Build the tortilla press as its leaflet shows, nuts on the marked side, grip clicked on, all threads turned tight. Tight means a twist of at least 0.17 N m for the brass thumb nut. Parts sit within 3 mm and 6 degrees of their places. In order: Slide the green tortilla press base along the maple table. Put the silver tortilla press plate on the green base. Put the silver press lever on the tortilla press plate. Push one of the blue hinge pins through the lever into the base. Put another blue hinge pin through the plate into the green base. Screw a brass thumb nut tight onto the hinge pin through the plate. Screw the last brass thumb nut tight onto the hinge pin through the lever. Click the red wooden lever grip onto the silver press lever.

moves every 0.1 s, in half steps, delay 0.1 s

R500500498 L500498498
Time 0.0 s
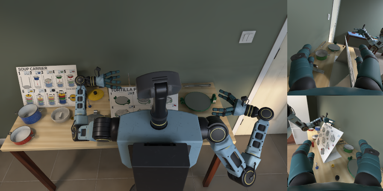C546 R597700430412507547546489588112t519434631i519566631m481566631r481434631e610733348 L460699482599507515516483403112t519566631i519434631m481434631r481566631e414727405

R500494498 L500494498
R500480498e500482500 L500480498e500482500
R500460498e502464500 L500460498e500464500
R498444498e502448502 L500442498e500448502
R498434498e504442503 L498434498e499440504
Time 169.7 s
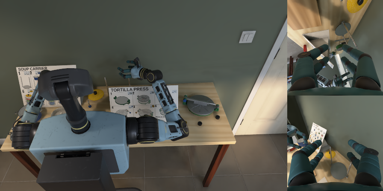C546 R469683489423518561562500578063t519460631i519539632m481540631r481460631e541713396 L403709472562574528494469595032t518524631i519476631m481476631r481524631e346709396

B520559478
B519557478
B518554480
B517551481
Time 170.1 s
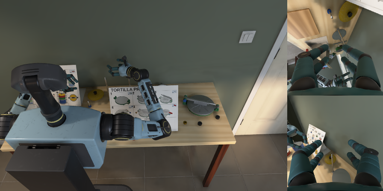C546 R453683495427518566567500574063t519460631i519539632m481540631r481460631e519713397 L387709483563574524500469595032t518524631i519476631m481476631r481524631e324709410

B516548482
B515545483
B514541484
B513537486
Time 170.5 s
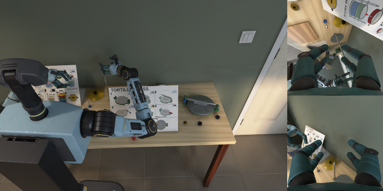C546 R441683501430518569571500571063t519460631i519539632m481540631r481460631e501713399 L374709491565574520505469595032t518524631i519476631m481476631r481524631e307709423

B512534487
B510531489
B509527490
B507523491
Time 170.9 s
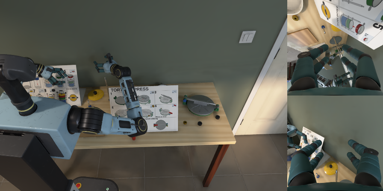C546 R433683505433518572573500568063t519460631i519539632m481540631r481460631e488713402 L366709498565574518509469595032t518524631i519476631m481476631r481524631e296709432

B506519493
B505515495
B504511496
B502507497
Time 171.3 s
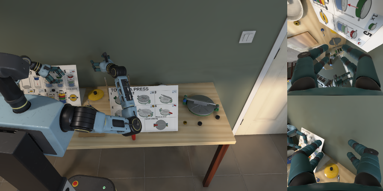C546 R428683507434518573574500567063t519460631i519539632m481540631r481460631e481713403 L361709502566574517510469595032t518524631i519476631m481476631r481524631e289709438

hold
hold
hold
hold
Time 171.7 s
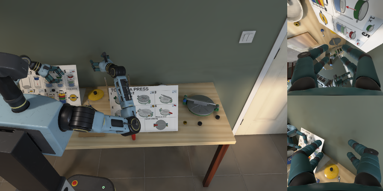C546 R428683507434518573575500567063t519460631i519539632m481540631r481460631e480713403 L360709502566574516511469595032t518524631i519476631m481476631r481524631e288709439

hold
hold
hold
hold
R494508492496502498500t500506500i500494500m500494500r500506500
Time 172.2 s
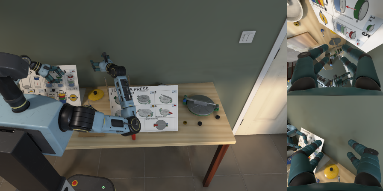C546 R428683507434518573575500567063t519460631i519539632m481540631r481460631e480713403 L361709502566574516511469595032t518524631i519476631m481476631r481524631e288709439

R486522486492506496500t500512500i500488500m500488500r500512500
R471548471482512492500t500512500m500488500
R457574459476516486500t500512500i500488500m500488500r500512500
R443600449468522483500t500510500i500489500m500488500r500512500
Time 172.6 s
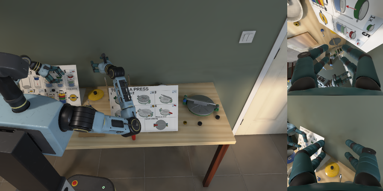C546 R426686506437522574576501565046t519470631i519531632m481532631r481468631e480714402 L361709502566574516511469595032t518524631i519476631m481476631r481524631e288709439

R437620443466524481500t500507498i500488497m500489498r500511497
R435632441466526481500t500504500i500495500m500496500r500504500
R435640441468524481500t500506499i500490497m500491498r500510498
R437644443468524483500t500514496i500479492m500480493r500521493
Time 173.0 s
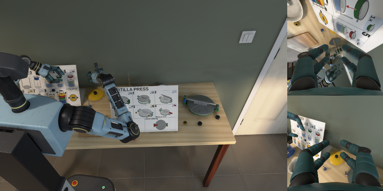C546 R418704498449540576584504554024t519479630i519520630m481521630r481479630e477718396 L361709502566574516511469595032t518524631i519476631m481476631r481524631e288708439

R441646445470524483500t500502500i500495499m500495499r500505499
R443648447470524483500t500496502i500506502m500505502r500495502
R445648449472524483500t500492503r500488504
R449638455474522483500
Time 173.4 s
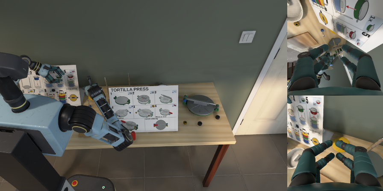C546 R408728490463556574591504542010t519485630i519510628m481512628r481488628e468726390 L361709502566574516511469595032t518524631i519476631m481476631r481524631e288708439

R455624459478520486500e438528475
R467594469482516488500
R478566478488512492500
R488536486i500501500
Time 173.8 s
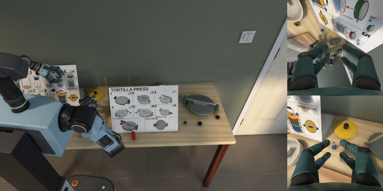C546 R401748483476568569595501531023t519480631i519519631m481520631r481480631e458731385 L360709502566574516511469595032t518524631i519476631m481476631r481524631e288709439

R496518492
R498508496498502498500
hold
R500500498
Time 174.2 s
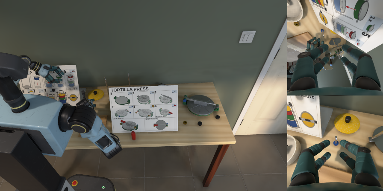C546 R400753482480570568596500528024t519480631i519520631m481520631r481480631e455731384 L360709502566574516511469595032t518524631i519476631m481476631r481524631e288709439

hold
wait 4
R502500498
R504500498
hold
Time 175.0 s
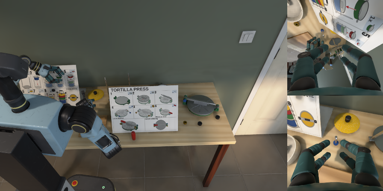C546 R400753482480571568596500528024t519480631i519520631m481520631r481480631e455732384 L360709502566574516511469595032t518524631i519476631m481476631r481524631e288709439

hold
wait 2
R500502500t500503499i500497499m500496499r500504499
R500508504t500509497i500487496m500487496r500513496
R500518510t500504499i500495499m500495499r500505499
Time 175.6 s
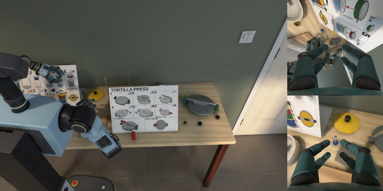C546 R400754482480571568596500528023t519481631i519520631m481520631r481480631e455731384 L360709502566574516511469595032t518524631i519476631m481476631r481524631e288709439

R500528514500498500500t500509497i500486495m500486495r500513495
R498538520t500500501i500499500m500499500r500501500
R496544524t500497502i500505502m500505502r500495502
R496546524
